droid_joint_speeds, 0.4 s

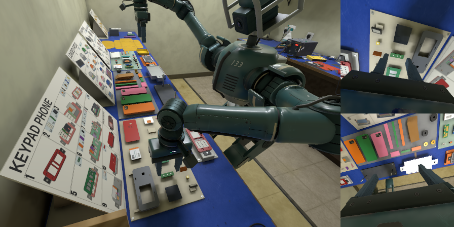R joints 152 49 -131 83 -55 105 -156, 433 -348 280, 0 0 -100, 0 -100 0, 110. L joints 120 55 -124 98 -75 78 -52, 472 307 44, 1 0 -100, 100 2 1, 48. Torso joints 246. Base. Camera 580 596 480, -27 -76 -59, -95 30 5

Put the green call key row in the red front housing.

[0.00, 0.00, 0.00, 0.00, 0.00, 0.00, 0.00, 0.00, -0.07, -0.01, -0.01, 0.00, -0.04, -0.06, 0.01, 0.57, 0.000, 0.000, 0.000, 0.000]
